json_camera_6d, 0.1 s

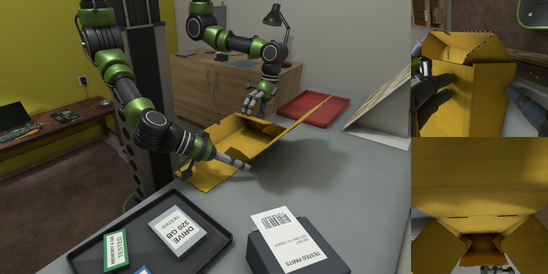R 43 57 700, 53 24 82, -77 -28 58, 126, tips 0 -102 127, 12 102 129, -12 102 129. L 163 -71 844, -49 86 -13, 46 38 80, 69, tips 0 44 145, 12 -42 146, -12 -43 147. Base. Camera 435, -3 -86 -52
{"right": {"position": [0.043, 0.057, 0.700], "rotation": [-0.365, 0.930, -0.040, -0.768, -0.276, 0.578], "gripper": 0.126, "thumb": [0.000, -0.102, 0.127], "index": [0.012, 0.102, 0.129], "middle": [-0.012, 0.102, 0.129]}, "left": {"position": [0.163, -0.071, 0.844], "rotation": [-0.742, -0.329, 0.584, 0.461, 0.381, 0.801], "gripper": 0.069, "thumb": [0.000, 0.044, 0.145], "index": [0.012, -0.042, 0.146], "middle": [-0.012, -0.043, 0.147]}, "base": [0.000, 0.000, 0.000]}

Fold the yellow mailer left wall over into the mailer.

{"right": {"position": [0.058, 0.054, 0.718], "rotation": [-0.364, 0.931, -0.038, -0.767, -0.276, 0.580], "gripper": 0.126, "thumb": [0.000, -0.098, 0.130], "index": [0.012, 0.099, 0.131], "middle": [-0.012, 0.099, 0.131]}, "left": {"position": [0.163, -0.070, 0.844], "rotation": [-0.742, -0.330, 0.583, 0.462, 0.379, 0.802], "gripper": 0.068, "thumb": [0.000, 0.043, 0.145], "index": [0.012, -0.041, 0.147], "middle": [-0.012, -0.041, 0.147]}, "base": [0.000, 0.000, 0.000]}
